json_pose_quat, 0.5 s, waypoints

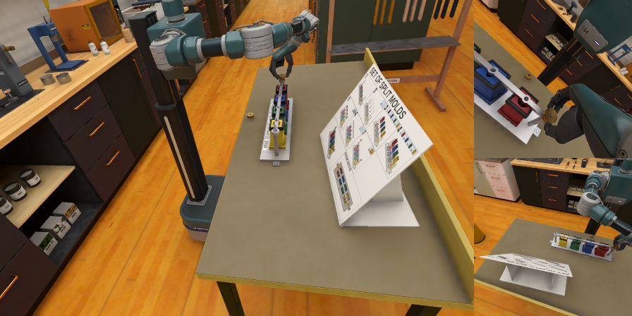R 446 77 986, 0 0 -100, -98 -19 0, 25, tips 14 27 124, 24 67 125, 7 66 124, -10 40 62, -21 40 56. Base. Camera 591 -1075 1481, -27 73 -62, 96 23 -14
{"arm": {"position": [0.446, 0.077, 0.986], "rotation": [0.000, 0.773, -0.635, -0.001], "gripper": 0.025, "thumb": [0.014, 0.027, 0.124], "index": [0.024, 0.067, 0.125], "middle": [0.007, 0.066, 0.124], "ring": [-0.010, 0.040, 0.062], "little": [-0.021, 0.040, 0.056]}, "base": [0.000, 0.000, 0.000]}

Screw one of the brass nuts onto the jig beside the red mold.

{"arm": {"position": [0.446, 0.075, 0.987], "rotation": [-0.001, 0.285, -0.958, 0.003], "gripper": 0.010, "thumb": [0.018, 0.043, 0.120], "index": [0.023, 0.060, 0.123], "middle": [0.006, 0.060, 0.122], "ring": [-0.009, 0.041, 0.057], "little": [-0.021, 0.041, 0.052]}, "base": [0.000, -0.001, 0.000]}
